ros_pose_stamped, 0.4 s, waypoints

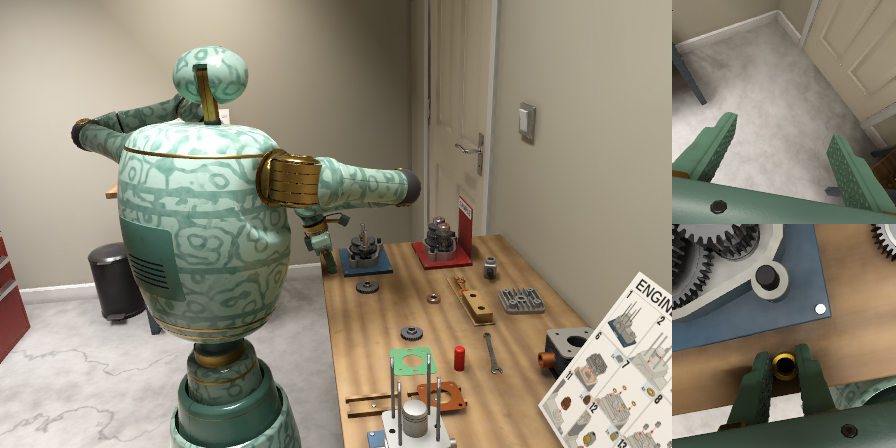R 366 -93 16, 19 -21 -96, -76 -65 -1, 22. L 483 413 306, 70 -3 -72, -4 -100 -1, 79. Base. Camera -711 -938 691, 74 56 -37, 59 -81 -6
right_pose: {position: {x: 0.3664, y: -0.0932, z: 0.0156}, orientation: {x: 0.899, y: -0.414, z: 0.132, w: 0.055}}
right_gripper: {position: 0.0216}
left_pose: {position: {x: 0.4825, y: 0.4131, z: 0.3063}, orientation: {x: 0.926, y: -0.020, z: 0.377, w: 0.005}}
left_gripper: {position: 0.0787}
base: {forward: 0.0000, left: 0.0000, turn_left: 0.000}

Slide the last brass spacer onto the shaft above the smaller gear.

right_pose: {position: {x: 0.3664, y: -0.0932, z: 0.0656}, orientation: {x: 0.899, y: -0.414, z: 0.132, w: 0.054}}
right_gripper: {position: 0.0000}
left_pose: {position: {x: 0.4819, y: 0.4129, z: 0.3057}, orientation: {x: 0.926, y: -0.021, z: 0.378, w: 0.011}}
base: {forward: -0.0001, left: -0.0004, turn_left: 0.001}
